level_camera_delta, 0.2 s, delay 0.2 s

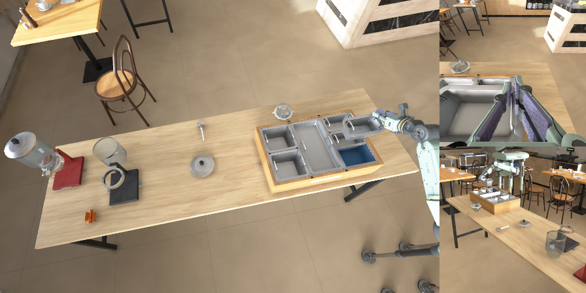R 691 905 652, -16 57 81, 98 0 19, 5. Base. Camera 1194, -6 87 49, 100 7 0

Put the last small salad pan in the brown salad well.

R506531420500500500495 B500500500
